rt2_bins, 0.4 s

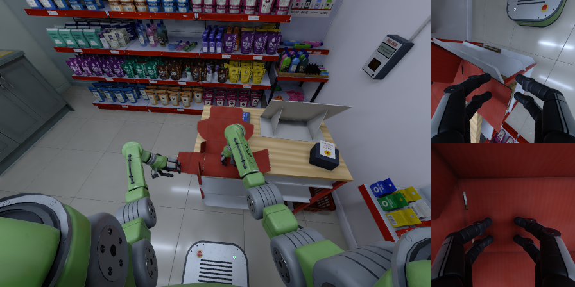R 567 -44 878, 1 0 -100, 0 100 0, 37, tips 18 -26 147, 18 27 147, -18 27 147, -18 -27 147. L 489 265 871, 9 -57 -82, -15 80 -58, 41, tips 18 28 146, 18 -29 147, -18 -28 146, -18 29 147. Base. Head 5 52. Camera 105 8 1627, 62 5 -78, 8 -100 0

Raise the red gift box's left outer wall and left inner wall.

0 128 128 128 128 128 128 166 129 128 127 128 128 128 128 128 128 128 128 128 128 103 170 128 126 125 172 128 128 128 128 128 128 128 128 128 128 128 128 128 128 128 128 128
